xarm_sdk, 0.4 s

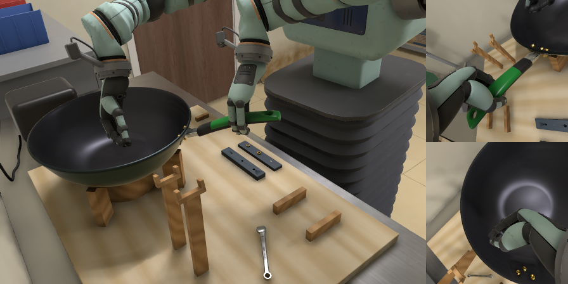R 598 -61 1038, 21 86 -46, 15 -50 -86, 0, tips 10 37 103, 18 44 104, 3 48 104. L 412 55 1030, -10 -1 -100, -89 -45 9, 6, tips 13 -32 103, 18 -53 105, 4 -48 103. Base. Camera 832 484 1397, -52 -65 -56, -75 66 -7
right.set_servo_cartesian([597.7, -60.9, 1038.4, -118.5, -13.2, -6.5])
right.set_gripper_position(0)
right.move_thumb(10.3, 37.3, 102.7)
right.move_index(18.0, 44.1, 104.3)
right.move_middle(2.8, 48.3, 104.4)
left.set_servo_cartesian([412.3, 54.9, 1029.5, 174.7, 1.8, -63.1])
left.set_gripper_position(68)
left.move_thumb(13.3, -31.5, 102.9)
left.move_index(17.8, -52.8, 104.6)
left.move_middle(3.6, -48.4, 103.4)
base.move(0.0, 0.0, 0.0)

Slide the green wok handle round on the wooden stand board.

right.set_servo_cartesian([597.4, -60.2, 1038.7, -118.5, -13.3, -6.5])
right.move_thumb(11.1, 37.6, 102.0)
right.move_index(17.7, 44.0, 103.9)
left.set_servo_cartesian([411.4, 54.5, 1030.1, 174.5, 1.8, -63.1])
left.set_gripper_position(113)
left.move_thumb(12.3, -28.4, 104.4)
left.move_index(17.7, -52.0, 104.7)
left.move_middle(3.6, -51.4, 104.4)
